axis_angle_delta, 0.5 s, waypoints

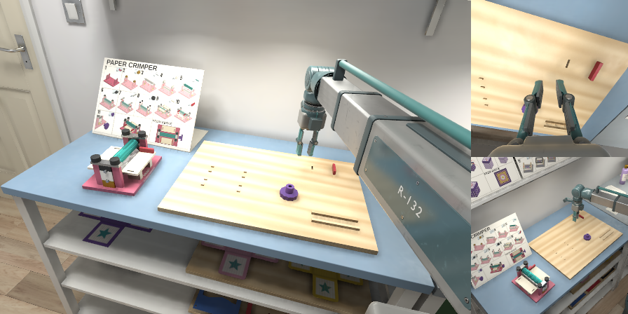R 217 -703 94, 1 0 -100, -96 -28 -1, 24. Base. Camera 279 109 529, 17 -84 -52, -97 -23 5

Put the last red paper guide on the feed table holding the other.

position: -10.7 -2.3 -1.5; rotation: 0.00 0.03 -1.00 16.8
base: 0.0 0.0 0.0
